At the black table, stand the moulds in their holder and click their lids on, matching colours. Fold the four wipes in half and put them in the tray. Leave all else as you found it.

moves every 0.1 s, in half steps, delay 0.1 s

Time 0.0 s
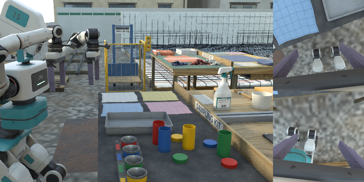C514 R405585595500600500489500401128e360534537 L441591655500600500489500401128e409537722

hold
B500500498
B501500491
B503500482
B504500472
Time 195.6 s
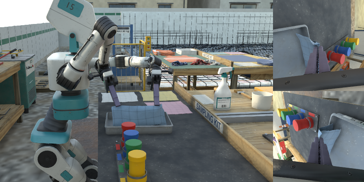C514 R479609594534567435497571571002e468514584 L526609597501571429504430429003e479569703

R498522521506500501500 L498520521506500501500
R498518521506500501500 L498516521506502501500e500494510
R498516521508500500500 L498518521506502501500
R498516521508502500500 L500516520506500501500
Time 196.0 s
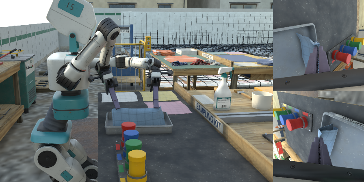C514 R478614599534571438496567574002e470515587 L526614601500574433504433426003e479568706

R500516522506502501500 L498518523509500502500
R500516522506500501500 L498516523509500502500
R500518520508500500500 L500516520506500501500
R500518520508500500500 L500516520506502501500
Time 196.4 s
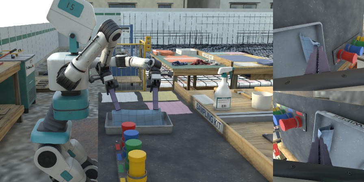C514 R478617604533574442496563577002e472517590 L525617606499578437505437423003e479568708

R498516523507500503500 L500518522506502501500
R498516523507500503500 L498518523508500500500
R498518521508502500500 L498518523508500500500
R500518520510502500500 L498516521511500502500
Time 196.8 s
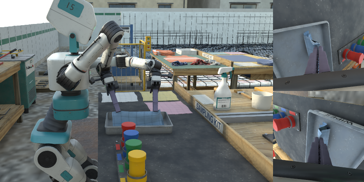C514 R478621608532577445495559580002e473518592 L525621610498580440505441420003e479568709

R500518520511500502500 L498518521511500502500
R500518520511500502500 L500518518511502502500
R498520521513500502500 L500520520511502502500
R498520521513500502500e503502504 L498520521511500502500
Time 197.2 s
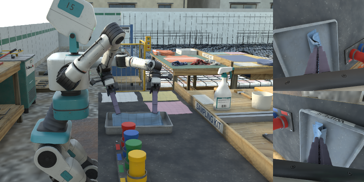C514 R478625613531582451495552585002e475521592 L525625615497585447505448415003e479568709

R498520521511500502500e505504507 L498520521510500500500
R500518520510502500500 L500518520512500500500
R500520520510500500500 L500520520513500502500
R500520520513500502500 L500518518511500502500
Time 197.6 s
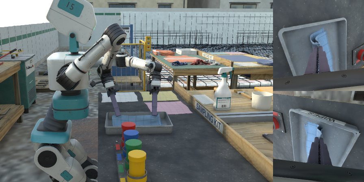C514 R477629617530586458496545589002e477522593 L525629620496589455505455411003e479567708

R498518519513500502500 L498520521513502502500
R498518519515500503500 L500520520513502502500
R499516516513500504500 L499516516513500502500
R501514514511502502500 L499514515513500502500
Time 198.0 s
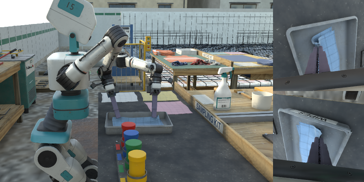C514 R477634622529590467495536593002e479524591 L525634624495593463505463407003e479568706

R500512512510502500500 L498512513511500502500
R498510513508500500500 L500510510506500501500
R500508508506500501500 L499506506506500501500
R501506506 L499504506
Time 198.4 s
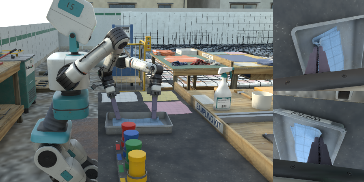C514 R477636624528592472495530595002e480525590 L524636627494595469505469405003e479568703

L500502502
hold
hold
hold
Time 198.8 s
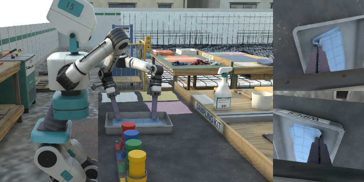C514 R477637625528592473495529595002e480526590 L524636627493595470506470405003e479568703

R500500500500500500518 L500500500500500500517
hold
hold
hold
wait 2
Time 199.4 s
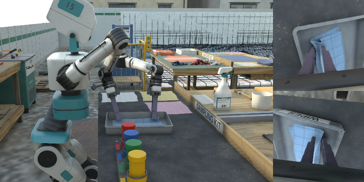C514 R477637625528592473495529595020e480526590 L524636627493595470506470405020e479568703

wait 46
R498492502 L500494502
R499484504 L501486506
R500476508 L500476508
R498472509500500502500 L498472511
R498468509502498502500 L500468510502502502500
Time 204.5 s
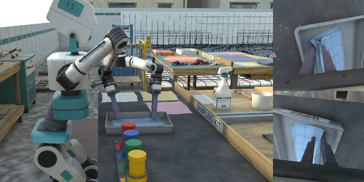C514 R477633626527592473495529595020e478524588 L524633628493595470506470405020e479565705

R500468508 L500466508
R500468508502500502500 L499468506502500502500
R500468508504502501500 L500468508504500501500
R500468508 L500468508504500501500
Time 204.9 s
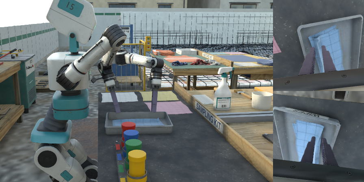C514 R477625628527593475494527596020e475521583 L524626630492596472505472404020e478561704

R499466506504500501500 L497468507504500501500
R500466508 L500466508504500501500
R499468506504500501500 L499466506504500501500
R499468506e484490483 L499468506504500501500
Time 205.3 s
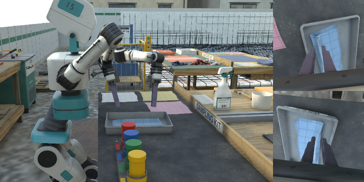C514 R476618629526594478494524597020e473519579 L524618632492596475505475403020e477558702

R501466506504500501500e482490483 L501468506504500501500
R501468506e484492483 L499468504
R501472504502500502500 L501470504502500502500
R500480502502500502500 L501480504502500502500
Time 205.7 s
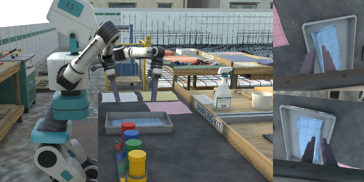C514 R476611630525595480494522597020e469518575 L524611633491597477506478403020e476555699

R500486502 L500486500
L500494500502500500500
R500498500
hold
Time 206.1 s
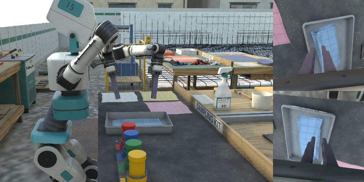C514 R476609631525595481494521598020e469518574 L524609633491597479506479402020e476554698

L500500500
hold
R502500502502496500500 L502498508500496500500
R505498503502492500503 L503498516502492502503
R507496503504488499500 L505496524502488502500
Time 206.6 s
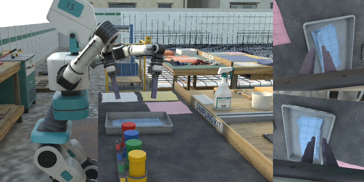C514 R477609631525595483492520598020e469518573 L524609635491597479508480402020e476553699

R511496504504484499505 L503496526502486502505
R513496506504480501500 L505496534505484503500
R516496507504478501503 L507496537505480503500
R518496507506476501500 L508494541505478503500
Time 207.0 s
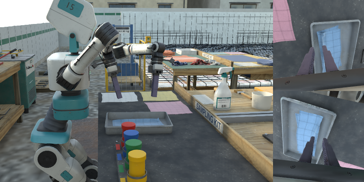C514 R479608632527596489480517596028e469521568 L525608641491598481519483403025e476552705

R520496508508474500503 L507494546505476503505
R524496509508474500500 L507496547505476505500e498486529
R527498511506474499503 L510498549507476505503
R527498511506474499500 L510496549507476503500
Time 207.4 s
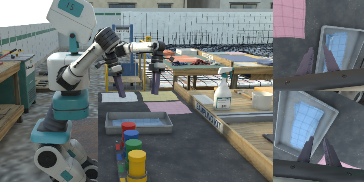C514 R484607634528596499461512591034e471526560 L527607651492598483537487408033e476549712

R527498513506474501500 L508498549505476503503
R531498512508474500500 L508498549505474503500
R531500512506474501500 L508500549505474505500
R533500514506474499500 L510500549503476505500
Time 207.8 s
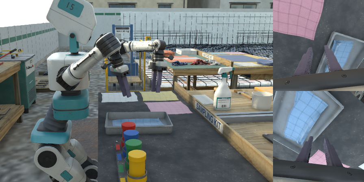C514 R490606636527596510444507582034e472532555 L529606662493599485554491416036e475548719

R536500519506474499503e506518491 L510500549501476504500
R539502523504472499500 L508502551501474504500
R542502524504472499500 L508502551501474504500
R546504526506474501500 L508502551499476504500
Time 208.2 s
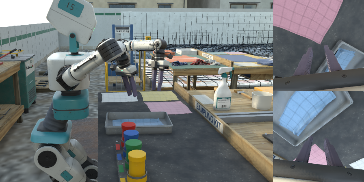C514 R498607641524595518428505569037e475537554 L531606673492599485569494428036e474548726

R548504527506474501500 L508502551499476504500
R549504531504474499500 L510504553501474504500
R549502533504472499500 L510504553501474504500
R549504531506472499500 L510504553499476504500
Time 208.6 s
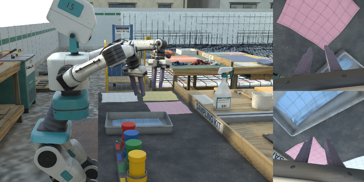C514 R508607646520595525417502556037e478541556 L532607683493598483580496440036e473549732

R551506531506474499500 L510504551499476504500
R551506531506474499500 L512504549501474504500
R549504529506474499500e522518526 L511506547501474504500
R548506527506474499500e520516529 L513506544499476504500
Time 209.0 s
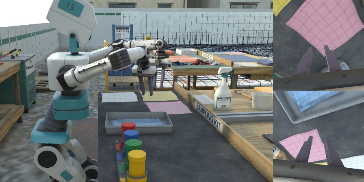C514 R520609654513594533407500536037e485547562 L535608695493598481591499459036e471550739

R550508527504476499500 L514506542498476502500
R552512526504478499500 L516510540500474500500
R552514524506478499500 L516514538500474500500
R552516524505478497500 L518516537498474500500
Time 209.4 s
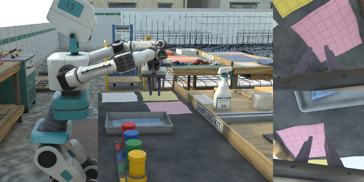C514 R531611660506593537402499518037e490552570 L538610704496598479597500477036e470552743

R552518526505478497500 L519518535498476500500
R550518527504480499500 L519520533498476500500
R547518523504482499500 L518520531498478500500
R543516520504484497500 L515520526498480500500
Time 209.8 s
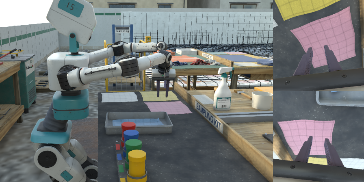C514 R542614665500591541400499502037e494559581 L542614712499597477600500496036e470555745

R538516517504484497500 L514518522498482500500e497502505
R531514514504488497500 L512514518500486498500e501498504
R527510513502490500500 L511510512500488498500e501502504
R520508508502492500500 L508508509500492500500
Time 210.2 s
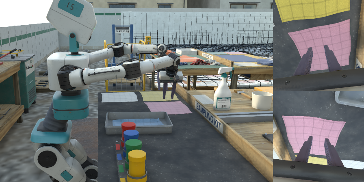C514 R549618669496590543400500491037e496563592 L545618716502597476600500508036e470555746

R514504507 L505506507500494500500
hold
hold
R500502500 L500500500
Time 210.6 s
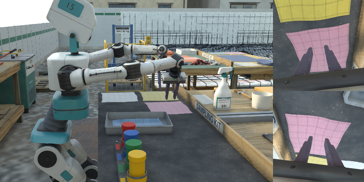C514 R552618670495590544401500488037e496564594 L546619717503597476599500512036e470556746

hold
hold
hold
R502510500500498500500 L500512502
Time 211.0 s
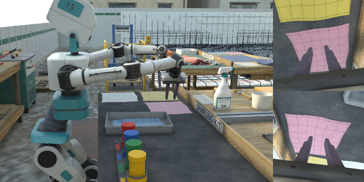C514 R552619670495590544401500489037e496564594 L546619717503597476599500512036e470556746

R504522501 L502526502
R505534503 L502536502
R505536503 L502538502500498500500
R506538501500498500500 L503538504
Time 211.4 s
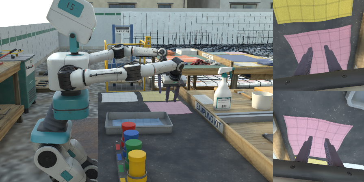C514 R553625670495590544401500488037e496567596 L546625718503597476599500512036e470559747

R506538501 L504540501
R507538503 L504540501
R505536503 L502538502500498500500
R504530501500498498500 L502532502
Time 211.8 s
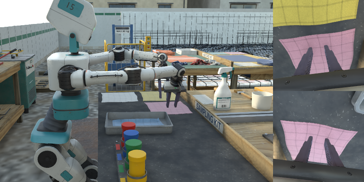C514 R554633671494590544401500487037e496572598 L547634718503597476599500513036e471563747

R504522501 L502524502
R502512500 L502512500
R500504500
hold
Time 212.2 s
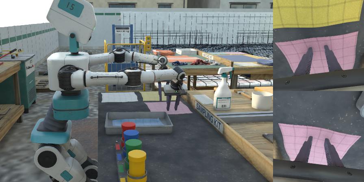C514 R554636671494590543401501486037e496573599 L547637718503597476599500514036e471565747

hold
L500502500
R500504500 L500504500
R500506500
R500506500 L500506502
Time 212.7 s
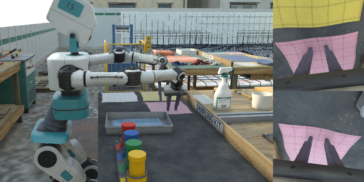C514 R554637671494590543401501486037e496574599 L548638718503597476599500514036e471565747

R500506500500500502500 L500506500
R500506500 L500506500
R498506500 L500506500
R498506500 L500506500
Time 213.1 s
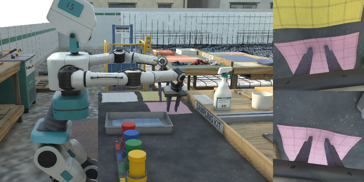C514 R554638671494590544401500486037e496574599 L547639718503597476599500514036e471566747

R500506500 L500506500
R500506500
R500506500 L500504500
R500506500 L502506500
